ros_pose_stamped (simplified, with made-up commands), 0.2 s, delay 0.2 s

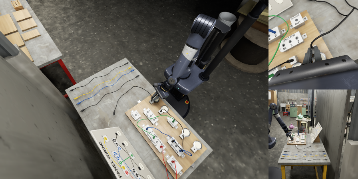R 433 61 80, 52 -11 -84, -20 -98 1, 11. Base. Camera 841 326 1008, -32 -39 -87, -80 60 3
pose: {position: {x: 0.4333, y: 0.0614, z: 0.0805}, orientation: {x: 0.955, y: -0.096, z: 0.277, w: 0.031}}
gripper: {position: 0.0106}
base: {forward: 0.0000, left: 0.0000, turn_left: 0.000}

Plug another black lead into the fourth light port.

pose: {position: {x: 0.4332, y: 0.0611, z: 0.0679}, orientation: {x: 0.954, y: -0.097, z: 0.281, w: 0.030}}
gripper: {position: 0.0000}
base: {forward: 0.0000, left: -0.0002, turn_left: 0.000}
